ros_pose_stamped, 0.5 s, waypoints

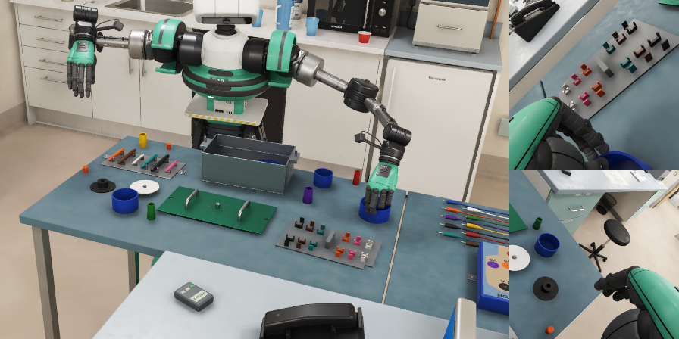R 449 -329 1117, 0 1 -100, 97 26 0, 96, tips 15 -12 123, 21 106 124, 4 106 125, -13 107 122, -28 104 102. L 558 559 897, 0 1 -100, -96 27 0, 0, tips 15 -37 124, 24 -52 126, 6 -51 126, -9 -40 66, -21 -39 59. Base. Camera 2094 465 1750, -88 -14 -45, -19 98 6
right_pose: {position: {x: 0.4493, y: -0.3288, z: 1.1170}, orientation: {x: -0.609, y: -0.793, z: -0.001, w: 0.003}}
right_gripper: {position: 0.0960}
right_thumb: {thumb_x: 0.0151, thumb_y: -0.0121, thumb_z: 0.1231}
right_index: {index_x: 0.0211, index_y: 0.1057, index_z: 0.1242}
right_middle: {middle_x: 0.0040, middle_y: 0.1063, middle_z: 0.1253}
right_ring: {ring_x: -0.0125, ring_y: 0.1067, ring_z: 0.1216}
right_little: {little_x: -0.0281, little_y: 0.1044, little_z: 0.1022}
left_pose: {position: {x: 0.5581, y: 0.5592, z: 0.8975}, orientation: {x: -0.606, y: 0.796, z: 0.003, w: 0.002}}
left_gripper: {position: 0.0001}
left_thumb: {thumb_x: 0.0153, thumb_y: -0.0366, thumb_z: 0.1244}
left_index: {index_x: 0.0236, index_y: -0.0520, index_z: 0.1260}
left_middle: {middle_x: 0.0062, middle_y: -0.0514, middle_z: 0.1256}
left_ring: {ring_x: -0.0095, ring_y: -0.0401, ring_z: 0.0656}
left_little: {little_x: -0.0214, little_y: -0.0389, little_z: 0.0592}
base: {forward: 0.0000, left: 0.0000, turn_left: 0.000}

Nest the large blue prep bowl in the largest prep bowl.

right_pose: {position: {x: 0.4496, y: -0.3285, z: 1.1167}, orientation: {x: -0.609, y: -0.793, z: -0.001, w: 0.003}}
right_thumb: {thumb_x: 0.0149, thumb_y: -0.0120, thumb_z: 0.1231}
right_ring: {ring_x: -0.0126, ring_y: 0.1067, ring_z: 0.1216}
left_pose: {position: {x: 0.5541, y: 0.5534, z: 0.9175}, orientation: {x: -0.605, y: 0.796, z: 0.004, w: 0.004}}
left_gripper: {position: 0.0000}
left_thumb: {thumb_x: 0.0163, thumb_y: -0.0541, thumb_z: 0.1180}
left_index: {index_x: 0.0216, index_y: -0.0418, index_z: 0.1219}
left_middle: {middle_x: 0.0053, middle_y: -0.0420, middle_z: 0.1208}
left_ring: {ring_x: -0.0095, ring_y: -0.0401, ring_z: 0.0626}
left_little: {little_x: -0.0204, little_y: -0.0389, little_z: 0.0562}
